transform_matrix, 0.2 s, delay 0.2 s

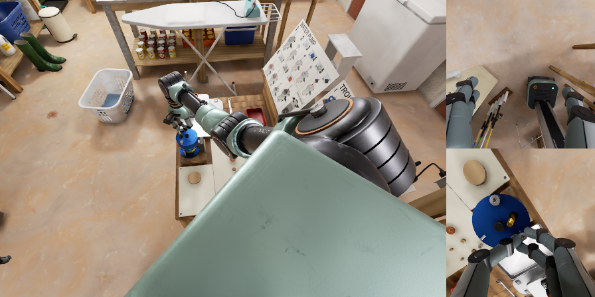R 593 -373 969, 0 1 -100, 97 25 0, 0, tips 0 -7 144, 12 13 146, -12 -1 143. L 552 336 1086, 0 0 -100, 0 -100 0, 126, tips 0 75 145, 12 -74 147, -12 -74 147. Base. Head -50 57. Camera 100 -54 1674, 35 -42 -84, -76 -64 0
right matrix: -0.251 0.968 0.002 0.593 0.968 0.251 0.006 -0.373 0.005 0.003 -1.000 0.969; gripper: 0.000; thumb: 0.000 -0.007 0.144; index: 0.012 0.013 0.146; middle: -0.012 -0.001 0.143
left matrix: 1.000 0.001 -0.002 0.552 0.001 -1.000 -0.001 0.336 -0.002 0.001 -1.000 1.086; gripper: 0.126; thumb: 0.000 0.075 0.145; index: 0.012 -0.074 0.147; middle: -0.012 -0.074 0.147
base: 0.000 0.000 0.000
head: -0.871 0.993

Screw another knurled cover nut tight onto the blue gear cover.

right matrix: -0.250 0.968 0.002 0.593 0.968 0.250 0.005 -0.373 0.004 0.003 -1.000 0.969; gripper: 0.003; thumb: 0.000 -0.011 0.144; index: 0.012 0.017 0.147; middle: -0.012 0.004 0.143
left matrix: 1.000 0.001 -0.002 0.552 0.001 -1.000 -0.002 0.336 -0.002 0.002 -1.000 1.086
